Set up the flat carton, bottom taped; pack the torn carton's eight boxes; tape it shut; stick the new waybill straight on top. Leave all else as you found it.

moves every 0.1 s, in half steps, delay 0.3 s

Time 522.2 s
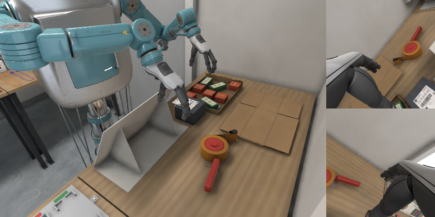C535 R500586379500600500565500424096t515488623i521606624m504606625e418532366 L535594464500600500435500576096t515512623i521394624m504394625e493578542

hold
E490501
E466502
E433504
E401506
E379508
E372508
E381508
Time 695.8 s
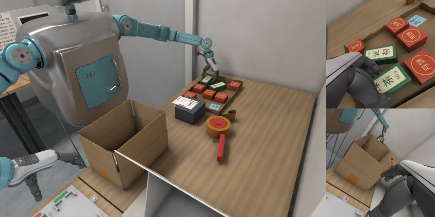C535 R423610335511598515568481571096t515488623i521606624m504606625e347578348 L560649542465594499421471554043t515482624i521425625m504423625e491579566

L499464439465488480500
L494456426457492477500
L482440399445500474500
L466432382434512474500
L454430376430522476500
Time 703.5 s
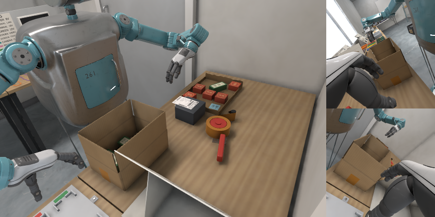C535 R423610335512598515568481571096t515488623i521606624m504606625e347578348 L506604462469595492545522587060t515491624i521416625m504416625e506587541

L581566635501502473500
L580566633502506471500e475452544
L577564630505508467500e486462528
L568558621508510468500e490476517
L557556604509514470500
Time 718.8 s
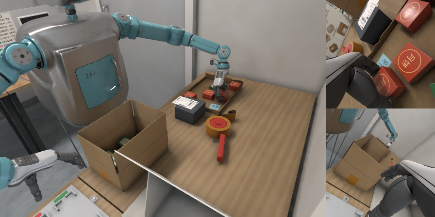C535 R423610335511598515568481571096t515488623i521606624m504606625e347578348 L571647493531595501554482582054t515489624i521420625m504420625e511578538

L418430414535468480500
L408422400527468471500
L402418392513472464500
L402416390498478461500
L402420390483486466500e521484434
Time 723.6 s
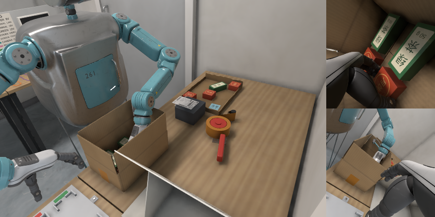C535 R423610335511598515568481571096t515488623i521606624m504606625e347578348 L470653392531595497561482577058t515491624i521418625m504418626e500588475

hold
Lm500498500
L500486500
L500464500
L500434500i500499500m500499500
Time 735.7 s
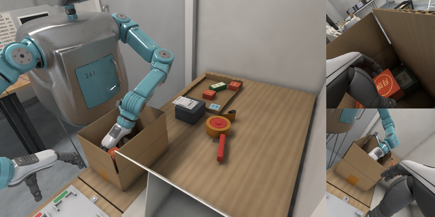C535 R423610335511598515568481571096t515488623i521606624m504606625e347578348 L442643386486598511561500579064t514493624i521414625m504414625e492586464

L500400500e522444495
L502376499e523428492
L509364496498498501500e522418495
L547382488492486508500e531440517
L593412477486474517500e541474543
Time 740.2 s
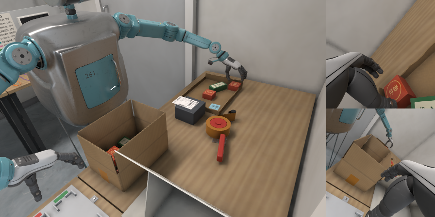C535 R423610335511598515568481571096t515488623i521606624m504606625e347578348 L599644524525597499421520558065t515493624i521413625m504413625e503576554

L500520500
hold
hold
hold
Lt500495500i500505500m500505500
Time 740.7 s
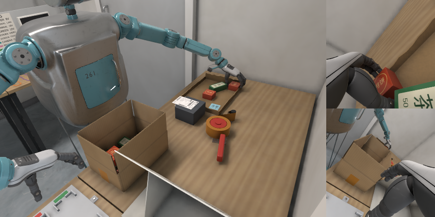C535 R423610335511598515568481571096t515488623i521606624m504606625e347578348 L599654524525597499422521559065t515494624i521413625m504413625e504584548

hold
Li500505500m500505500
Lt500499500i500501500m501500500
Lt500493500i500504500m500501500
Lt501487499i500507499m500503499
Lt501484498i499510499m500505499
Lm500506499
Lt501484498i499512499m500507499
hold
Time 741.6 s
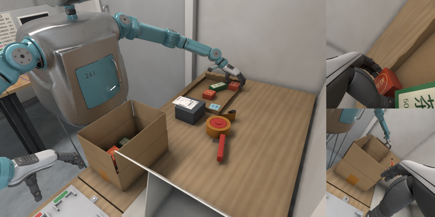C535 R423610335511598515568481571096t515488623i521606624m504606625e347578348 L599654524525597499422520559058t515489624i521416625m504416625e504584548

hold
hold
hold
hold
hold
hold
hold
hold
hold
hold
Li500511499
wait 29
L500488500
L500468500
L500446489497502499500
L500434470496502500500
L496442432491506500500
L493466389487510499500
L489484356485512500500t504483499e521500464
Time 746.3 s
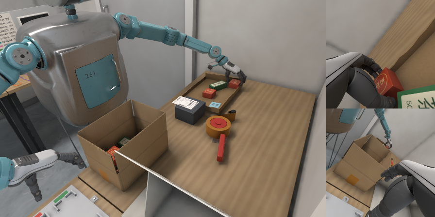C535 R423610335511598515568481571096t515488623i521606624m504606625e347578348 L599648523525597499422521559057t515489624i521416625m504417625e504580551

L487488342483514501500t502483498i500510499m500507499e524506450
L482482340482516499500e522510446
L474478341482516499500e521512447
L470468343483518496500e522506445
L465462345483518496500
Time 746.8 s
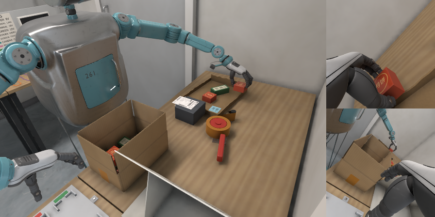C535 R423610335511598515568482571096t515488623i521606624m504606625e347578348 L597639493524596485428528563055t516488624i521419625m504418625e508577546

L458454350483518496500
L451452353485520496500
L444448357485522496500
L436444360485522496500
L431440367487522495500e510492443
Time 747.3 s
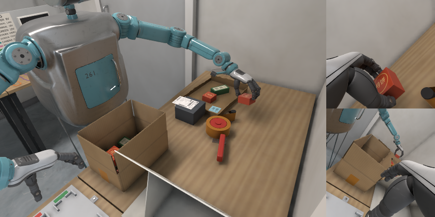C535 R423610335511598515568482571096t515488623i521606624m504606625e347578348 L588630451522592467439539569055t516488624i521419625m504418625e513579532

L423438370487524495500e507488442
L415438376487524495500e505492441
L408438381489526494500e503494442
L401438388489528494500e500492441
L392438394489528496500e497492443
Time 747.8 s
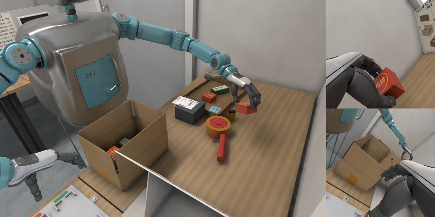C535 R423610335511598515568482571096t515488623i521606624m504606625e347578348 L571615414518586452455550574055t516488624i521419625m504418625e515578516

L385438402491528495500e495488443
L377444410494530492500e494486441
L370448417494532492500
L363454427495534493500
L354458437499536492500
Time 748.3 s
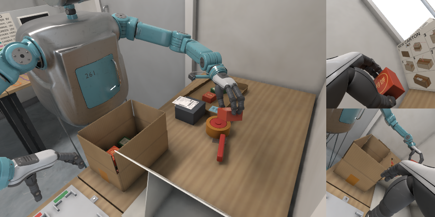C535 R423610335511598515568482571096t515488623i521606624m504606625e347578348 L547600387510581442475559577055t516488624i521419625m504418625e515576500

L349468449504538489500
L343480462508540488500e483476446
L341494476510540487500e482476449
L343510495514542483500e482478453
L350528516523544479500
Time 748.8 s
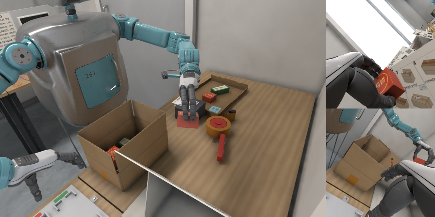C535 R423610335511598515568481571096t515488623i521606624m504606625e347578348 L506587366496579439507561579055t516488624i521419625m504418625e512572485

L371542535530540478500
L399550544533532477500
L431550546532524477500
L453540538525516482500
L473528527515510489500e496486491
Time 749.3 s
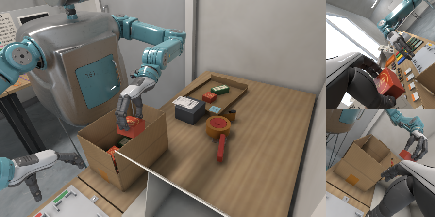C535 R423610335511598515568481571096t515488623i521606624m504606625e347578348 L467592367490590457546543578055t516488624i521419625m504418625e507566473

L488512512t500483498m501507499
hold
L500498500501500502500
hold
hold
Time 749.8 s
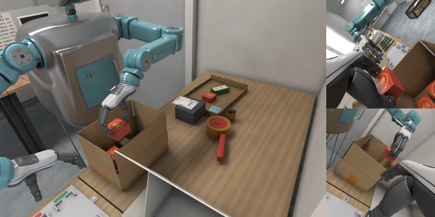C535 R423610335511598515568481571096t515488623i521606624m504606625e347578348 L455602376499597475561521577055t516488624i522419625m504418625e505562469

L500520500
L498542501
L498560501
L500572500
L500588500
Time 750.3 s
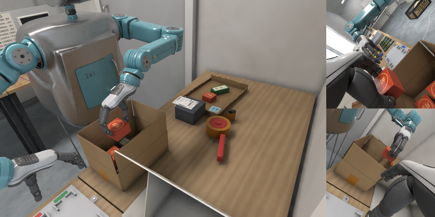C535 R423610335511598515568481571096t515488623i521606624m504606625e347578348 L455603376498597475560521577055t516488624i522419625m504418625e505563469

L500596500e487548501
L505596498e485544500
L508586494
L507572495
L503558497
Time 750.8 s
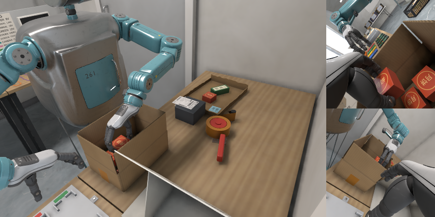C535 R423610335511598515568481571096t515488623i521606624m504606625e347578348 L455623376498597475560521577055t516488624i522419625m504418625e502575470

L502544499
L501532502
L500516500
hold
hold
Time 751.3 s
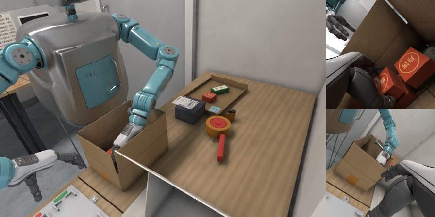C535 R423610335511598515568481571096t515488623i521606624m504606625e347578348 L456642375498597475560521577055t516488624i522419625m504418625e498584470

hold
Lt500491500i499505500m500503500
Lt499500500i500501500m500501500
Lt500501500i500499500m500499500
Lt500501500i500498500m500498500
Lt500501500i500497500m500497500
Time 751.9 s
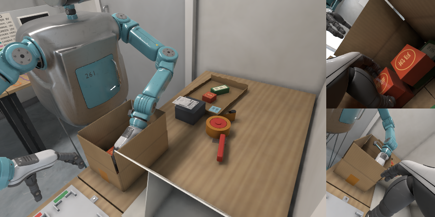C535 R423610335511598515568481571096t515488623i521606624m504606625e347578348 L456644375498597475560521577055t515489624i522419625m504418625e497586470

Lt500502500i500497500m500497500
Lt500502500i500497500m500498500
Lt500502500
L500488500
L500462500
L500432500
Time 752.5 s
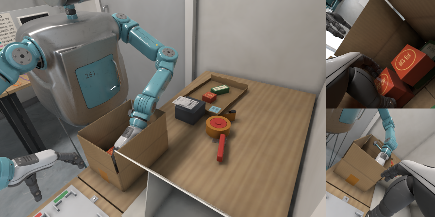C535 R423610335511598515568481571096t515488623i521606624m504606625e347578348 L456644375498597475560521577062t515492624i522415625m504414625e497586470

L502408499e523444498
L502382499
L500360500
L523364518491496500500
L566394550473490499500
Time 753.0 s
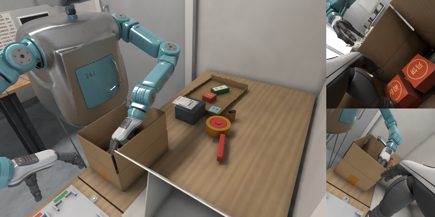C535 R423610335511598515568481571096t515488623i521606624m504606625e347578348 L457631375498597475560521577064t515493624i522414625m504414625e501578470

L604430577461482495500
L625460591461474495500
L630484596467470495500
L630498598476466495500
L629506601485464496500
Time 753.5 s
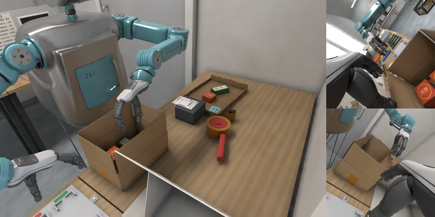C535 R423610335511598515568481571096t515488623i521606624m504606625e347578348 L469601383503591459555533577064t515493624i522414625m504414625e513567485

L627512601492462497500e488506632
L622518604501462497500e482492617
L618522605509462500500e478480604
L615528609517464504500
L611532613520466506500
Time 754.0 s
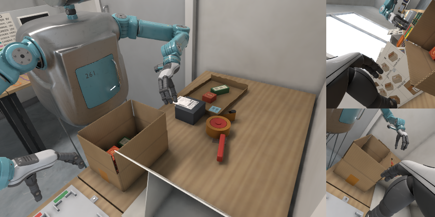C535 R423610335511598515568481571096t515488623i521606624m504606625e347578348 L504599409522581446532547582064t515493624i522414625m504414625e516573525

L605536615523468507500
L601540620526468508500
L595542622526470510500
L589544627530474513500
L583544630531476517500
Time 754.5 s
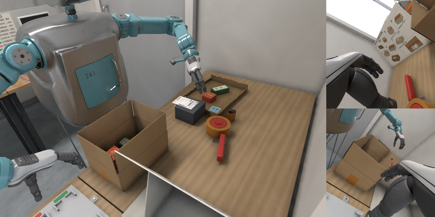C535 R423610335511598515568481571096t515488623i521606624m504606625e347578348 L534606439533588466502535594064t515493624i522414625m504414625e509566549

L578544632530478519500
L570544635530478519500
L566544639530478519500
L557544641529480522500
L551542641526482524500e503496497
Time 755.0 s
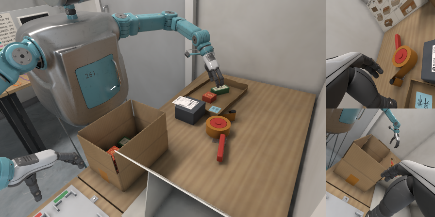C535 R423610335511598515568481571096t515488623i521606624m504606625e347578348 L557618474525597498477508597064t515493624i522414625m504414625e503562559

L542540630522482521500
L534536612519484518500
L523540582513490514500
L514544546508494508500
L505538522
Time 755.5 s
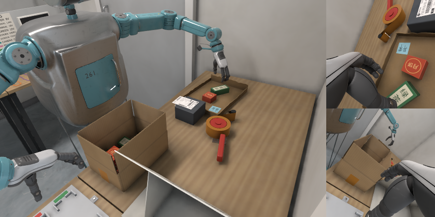C535 R423610335511598515568481571096t515488623i521606624m504606625e347578348 L570629511503597523461480590064t515493624i522414625m504414625e503562559

L501520508
hold
hold
L502490484500506500500t500497500i500504500m500503500
L503480468500512500500t500495500i500505500m500505500
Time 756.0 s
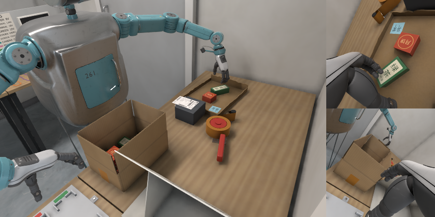C535 R423610335511598515568481571096t515488623i521606624m504606625e347578348 L573638524495595530458471586064t515493624i522414625m504414625e505565556

L504478455500516500500
L504486455500518500500m500501500
L502508471t500492500i499506500m500502500
L501526488500504500500t500499500i500502500m500501500
L499522498i500499500
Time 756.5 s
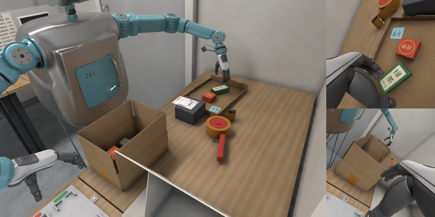C535 R423610335511598515568481571096t515488623i521606624m504606625e347578348 L574635518498595530465471589056t515489624i521418625m504418625e506565554

L500508500
Lm500499500
hold
L500504500
L501520502
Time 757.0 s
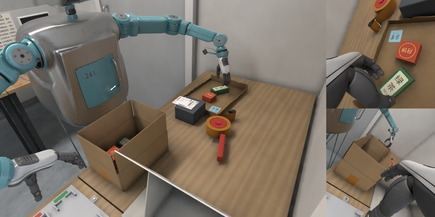C535 R423610335511598515568481571096t515488623i521606624m504606625e347578348 L574638514499595530470471591053t515487624i521419625m504419625e508566551

L501538502
L500552500
L502558499
L500550500
L500536500
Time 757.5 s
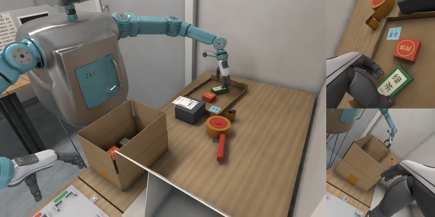C535 R423610335511598515568481571096t515488623i521606624m504606625e347578348 L574644515499595530470471591054t515488624i521419625m504418625e508568550

L500518500
hold
hold
Lt500497500i500503500m500503500
Lt500495500i500505500m500505500
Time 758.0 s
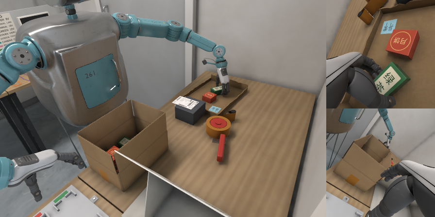C535 R423610335511598515568481571096t515488623i521606624m504606625e347578348 L575653515499595530470471591054t515488624i521419625m504418625e509573546

Lt500495500i500505500
Lt500495500i500505500m500505500
Lt500501500i500499500m500505500
Lt500497500i500501500m500501500
Lt500491498i500505499m500501499
Lt501484497i499509499m500503499
L500498500t501484497i499509499m500504499
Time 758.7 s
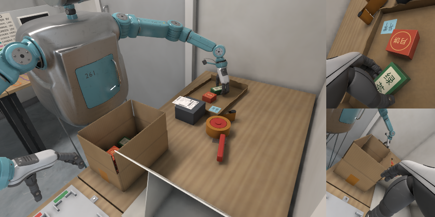C535 R423610335511598515568481571096t515488623i521606624m504606625e347578348 L575653515499595530470471591046t515485625i521423625m504424625e509573546

L500482500t501485498i500511499m500506499e502484505
L501460497m500507499
L504438485499498498500
L508428464499496494500i499511498
L521438423496494486500
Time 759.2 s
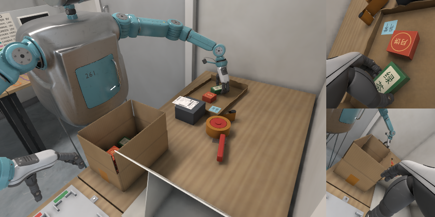C535 R423610335511598515568481571096t515488623i521606624m504606625e347578348 L575651515499595530469471591043t515481624i521424625m504424625e509572546

L531452386493492479500
L533456361489490474500
L530450354487490471500
L521442353482494473500e522488446
L511436355479498477500
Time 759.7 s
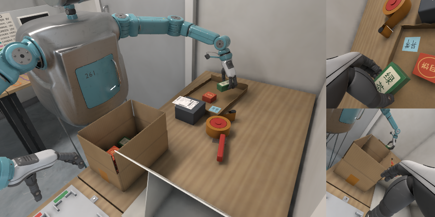C535 R423610335511598515568481571096t515488623i521606624m504606625e347578348 L580636496509596527462478590043t515482624i521425625m504424625e511567545

L501432358476502476500
L493428359474502476500
L484424363473506479500
L473422368472510482500
L461422371471512484500e507490456
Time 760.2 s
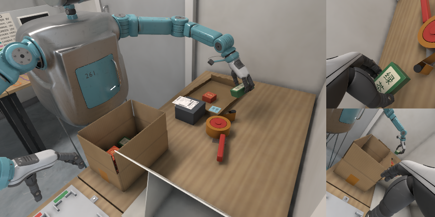C535 R423610335511598515568482571096t515488623i521606624m504606625e347578348 L584620457530595510457504590043t515482624i521425625m504424625e516565531

L453420374472514486500
L442422379472516486500
L431422384471518489500
L421424390474522492500
L413426396475526493500e500490456
